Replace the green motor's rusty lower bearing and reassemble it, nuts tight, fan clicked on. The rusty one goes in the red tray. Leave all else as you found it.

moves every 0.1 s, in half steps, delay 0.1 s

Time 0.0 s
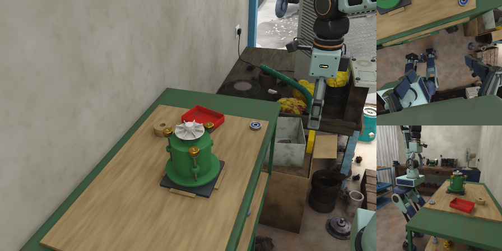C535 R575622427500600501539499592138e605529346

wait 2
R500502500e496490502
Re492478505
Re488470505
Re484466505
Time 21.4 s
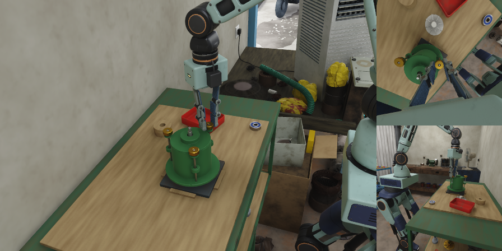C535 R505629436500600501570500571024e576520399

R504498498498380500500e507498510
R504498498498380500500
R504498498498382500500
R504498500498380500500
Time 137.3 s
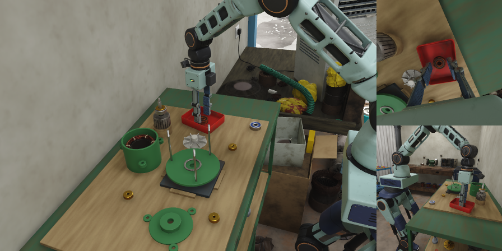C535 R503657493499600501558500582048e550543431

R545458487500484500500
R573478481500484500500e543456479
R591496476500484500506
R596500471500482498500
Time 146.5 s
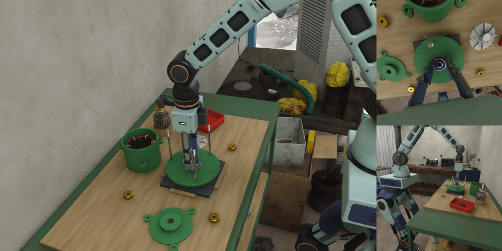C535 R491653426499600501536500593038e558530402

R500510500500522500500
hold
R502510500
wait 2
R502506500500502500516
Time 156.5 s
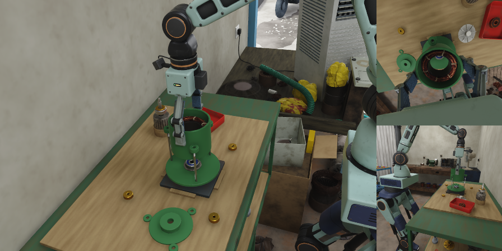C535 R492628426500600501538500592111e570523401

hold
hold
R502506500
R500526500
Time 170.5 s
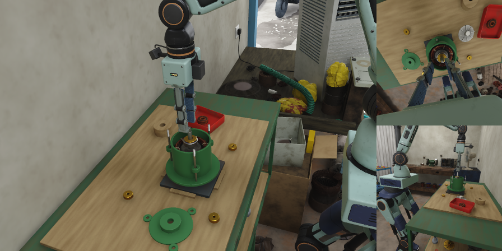C535 R489617420499600501539500592036e572522400

R467506398e480510465
R465514396
R467526400
R470540408
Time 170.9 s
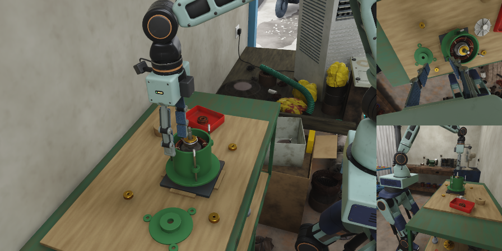C535 R482620398500600501539499592070e567525393

R477560433500502500500
R485578455
R490592467
R490598469
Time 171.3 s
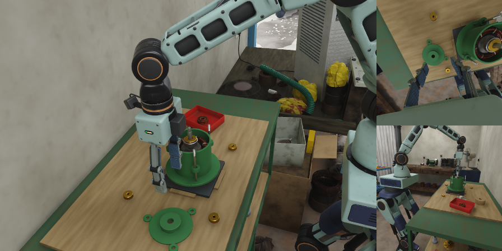C535 R478636386500600501540499592070e558530388

R490594473
R492580476
R497560484
R497538492
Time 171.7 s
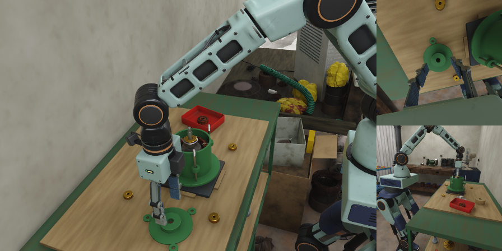C535 R476655381500600501540499592070e551537384

R500518500
R500506502
hold
hold
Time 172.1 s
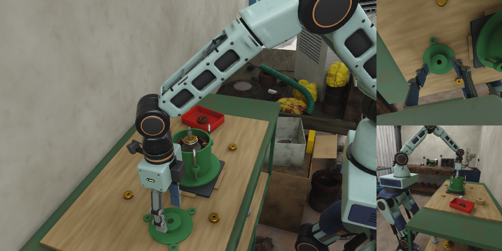C535 R476656381500600501540499592070e550538384

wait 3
R500502500
R500506500
R500514500
R500520500
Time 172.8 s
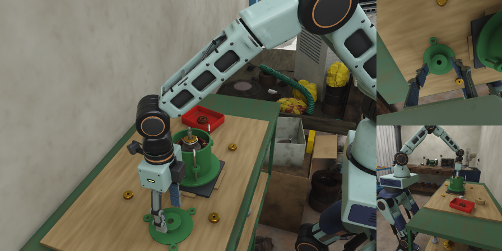C535 R476658381500600501540499592070e549538384

R500522500
R500522500
R500516498
R500508498
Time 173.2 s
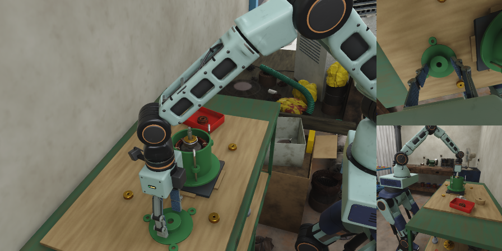C535 R476662381500600501540499592070e548540384

hold
hold
R500500500500500500470
hold
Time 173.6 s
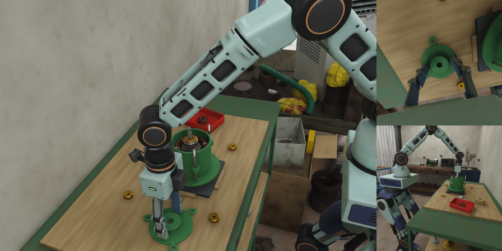C535 R476662381500600501540499592068e548540383

hold
hold
hold
hold
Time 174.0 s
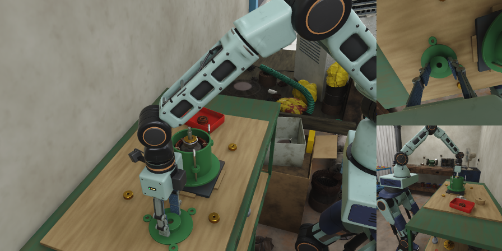C535 R476662381500600501540499592053e548540383

hold
hold
R500488500
R500470502
R500440504
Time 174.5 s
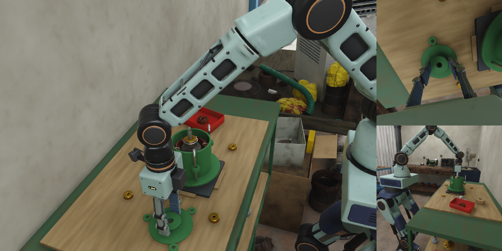C535 R476658381500600501540499592053e549539384

R502416506
R503398510
R505392512
R505390512
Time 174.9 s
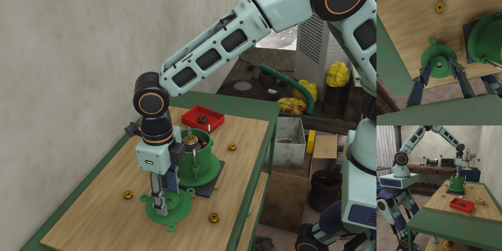C535 R477636383499600501540499592053e557532387

R505394514
R510410527
R515430547
R523458575
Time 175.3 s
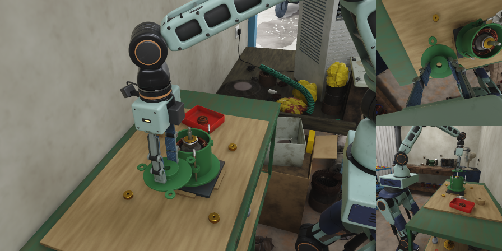C535 R479620389500600501540499592053e565526390

R531478594500498500500
R537488604
R535488604e526486524
R533490600e519490521
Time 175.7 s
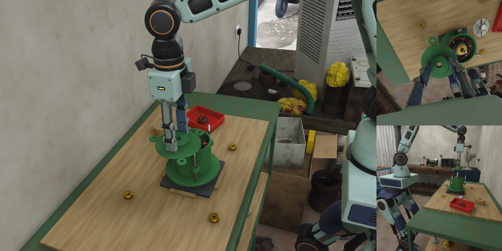C535 R487616413499600501539500592053e571522397

R530494592
R523510565
R512528535500500500500
R505534516
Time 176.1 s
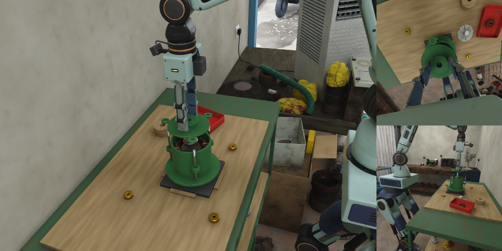C535 R492619425499600500539500592053e573521401

R500530504
R500518500
hold
hold
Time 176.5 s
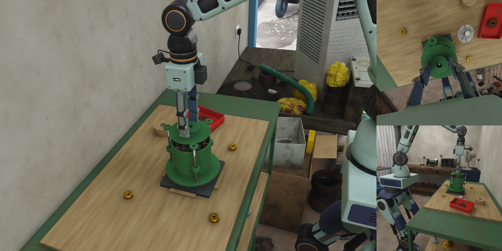C535 R492623425499600501539500592053e572522401

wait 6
R498500502
R498504502
R498512500
R500518500
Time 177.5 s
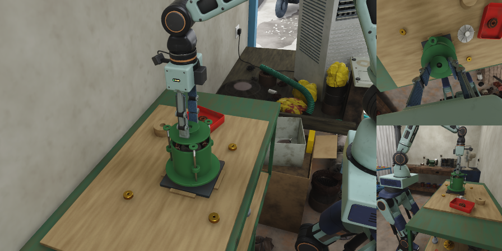C535 R491624426500600501539500592053e571522401

R500524500
R500524500
R500518500
R500510500
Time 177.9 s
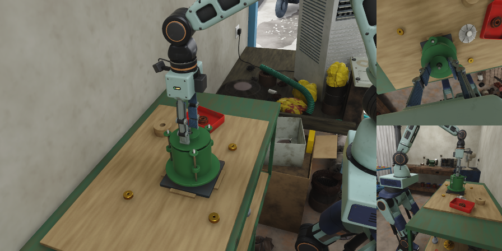C535 R491630426499600501539500592053e569523401

R500504500
R500502500
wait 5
R500498500
R500494500
hold
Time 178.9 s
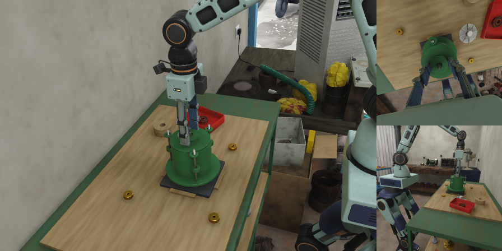C535 R491629426500600501539500592053e569523401

R500496498
R500502498
R500506500
hold
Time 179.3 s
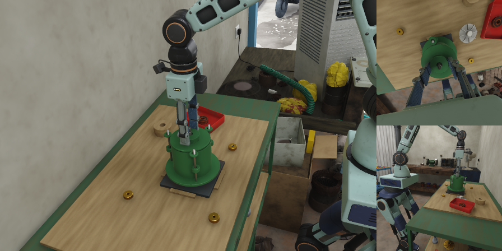C535 R491630426499600501539499592053e569523401

hold
hold
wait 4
R500502500500500500517
hold
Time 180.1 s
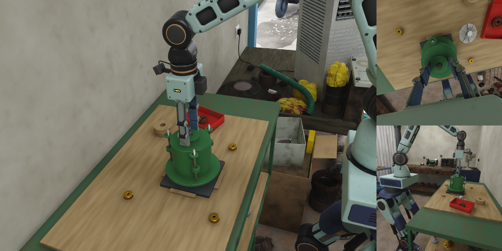C535 R491630426500600501539499592057e569523401

hold
hold
hold
hold
R500490500
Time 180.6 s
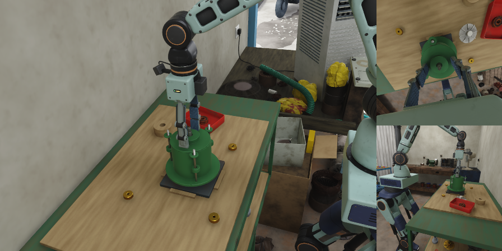C535 R491630426500600501539499592070e569523401

R500474500
R498454498
R490438495
R467442486500498500500
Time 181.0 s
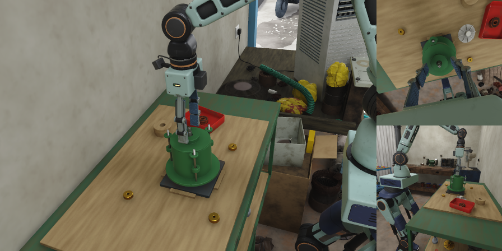C535 R491623425499600501539499592070e571522401

R438468474500494500500
R413494462500490498465
R401510459500486498500
R401522457500484500500
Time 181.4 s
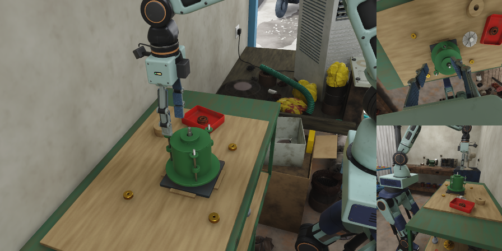C535 R476617419500600501534499594067e558530399

R405532459498484502500
R417552464498482502500
R434578475500482502500
R451596481500482502500
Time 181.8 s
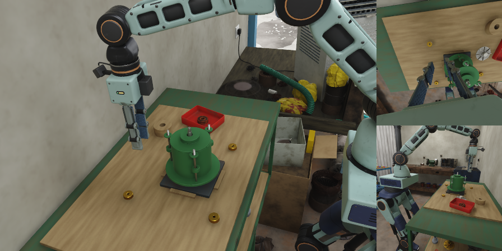C535 R457626411501600501521499598035e541544398

R459602483500482502500
R465598486500484502500
R471590488498488502500
R479572491498492502500
